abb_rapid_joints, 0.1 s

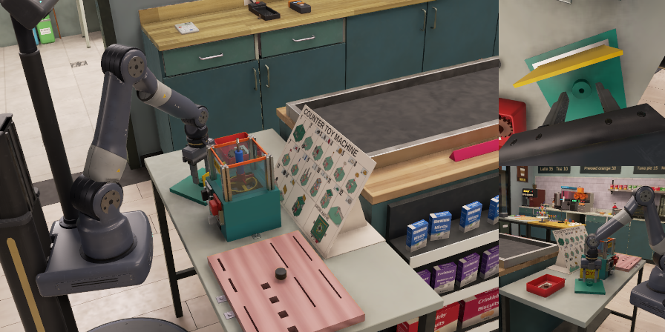R joints -45 33 98 0 49 91, 348 287 826, 0 -1 -100, -72 -70 0, 52. Torso joints 416. Base. Camera 376 -1390 1805, 7 87 -50, 99 -12 -7
MoveAbsJ [-45.0,32.9,98.2,-0.2,49.0,91.0], vmax, fine, tool0;
g_MoveTo 52.1;
Set_torso [416.3];
Set_base [0.0,0.0,0.0];

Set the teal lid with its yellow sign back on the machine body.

MoveAbsJ [-45.0,34.7,98.8,-0.2,46.5,91.0], vmax, fine, tool0;
Set_base [0.1,0.1,0.0];
